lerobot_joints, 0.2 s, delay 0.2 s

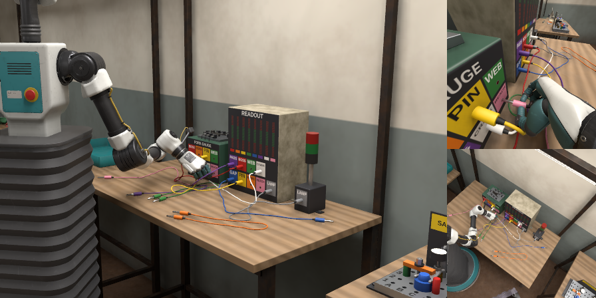R joints 0 22 85 -25 -91 143, 360 -529 882, 40 -36 -84, -67 -74 0, 2, tips 16 34 107, 18 57 108, 6 45 63, -10 43 56, -22 42 51. Torso joints 457. Base. Camera -1635 -869 1435, 97 13 -21, 13 -99 0
{"j1.pos": 0.2, "j2.pos": 22.4, "j3.pos": 85.3, "j4.pos": -25.1, "j5.pos": -90.8, "j6.pos": 143.1, "grip.pos": 2, "thumb_x.pos": 16.3, "thumb_y.pos": 34.0, "thumb_z.pos": 106.6, "index_x.pos": 18.4, "index_y.pos": 56.8, "index_z.pos": 108.3, "middle_x.pos": 6.3, "middle_y.pos": 44.9, "middle_z.pos": 62.8, "ring_x.pos": -10.3, "ring_y.pos": 43.4, "ring_z.pos": 55.6, "little_x.pos": -22.0, "little_y.pos": 41.7, "little_z.pos": 50.8, "t1.pos": 456.8, "forward.pos": 0.0, "left.pos": 0.0, "turn_left.pos": 0.0}

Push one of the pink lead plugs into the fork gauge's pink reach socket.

{"j1.pos": 1.4, "j2.pos": 22.3, "j3.pos": 84.1, "j4.pos": -25.4, "j5.pos": -90.4, "j6.pos": 142.7, "grip.pos": 0, "thumb_x.pos": 18.0, "thumb_y.pos": 43.5, "thumb_z.pos": 102.4, "index_x.pos": 19.6, "index_y.pos": 48.5, "index_z.pos": 103.9, "middle_x.pos": 6.3, "middle_y.pos": 44.9, "middle_z.pos": 62.9, "ring_x.pos": -10.5, "ring_y.pos": 43.7, "ring_z.pos": 55.2, "little_x.pos": -21.2, "little_y.pos": 40.9, "little_z.pos": 51.7, "t1.pos": 456.8, "forward.pos": 0.0, "left.pos": 0.1, "turn_left.pos": 0.0}
